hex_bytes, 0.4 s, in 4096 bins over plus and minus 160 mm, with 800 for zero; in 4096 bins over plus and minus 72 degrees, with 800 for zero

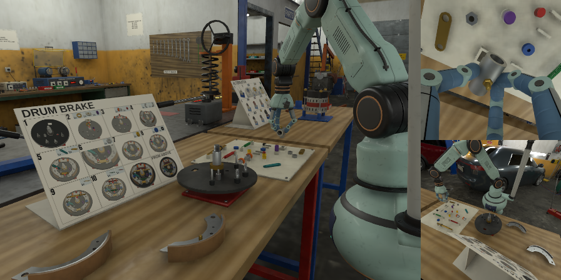R 286 268 1195, 0 100 1, -86 0 51, 17, tips 0 -23 144, 5 12 142, -5 12 141. Base. Camera 355, 0 25 97, 100 1 0

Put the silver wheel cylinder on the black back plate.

BEC8F16667DC802801C70800800800800800800800800800800800800
